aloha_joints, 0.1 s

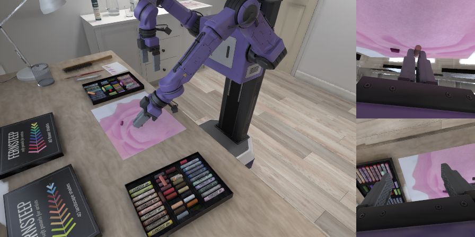R joints 131 22 65 90 96 102 -154, 485 -60 175, 0 0 -100, 0 100 0, 94. L joints 138 -3 7 95 77 -12 -86, 658 121 41, 60 -29 -74, 44 90 0, 10. Torso joints 567. Camera 882 728 581, -44 -63 -64, -82 57 0
[2.410, -0.057, 0.129, 1.653, 1.348, -0.215, -1.506, 0.10, 2.295, 0.386, 1.135, 1.577, 1.682, 1.779, -2.686, 1.00, 0.567]

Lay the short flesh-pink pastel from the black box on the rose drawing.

[2.364, 0.026, 0.206, 1.662, 1.361, -0.119, -1.661, 0.09, 2.295, 0.386, 1.135, 1.578, 1.682, 1.779, -2.686, 1.00, 0.567]
